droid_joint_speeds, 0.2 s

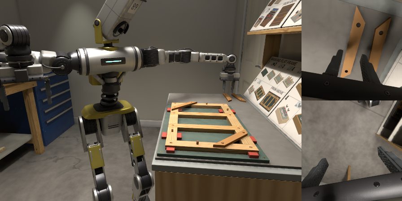R joints -12 100 31 124 -71 100 -140, 309 -348 1046, 0 0 -100, 0 100 0, 110. L joints 97 111 -99 59 89 -87 -86, 128 744 904, 0 0 -100, 58 82 -1, 39. Torso joints 389. Base. Camera 1043 -270 1234, -86 42 -29, 45 89 -2

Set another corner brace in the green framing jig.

[0.00, 0.00, 0.00, 0.00, 0.00, 0.00, 0.00, 0.00, 0.06, -0.02, -0.40, -0.04, 0.17, 0.32, -0.02, 0.65, 0.000, 0.000, 0.000, 0.00]
